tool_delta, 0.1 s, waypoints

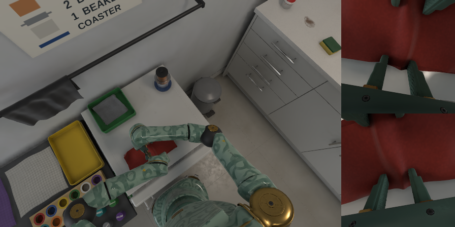R -116 931 135, 2 100 -3, -86 0 -51, 35. L -67 930 54, -10 98 18, 86 0 51, 34. Base. Camera 1795, 0 95 31, 100 0 0

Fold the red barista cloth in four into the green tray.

R500499503501501500499 L500500503500500500503 B500500500
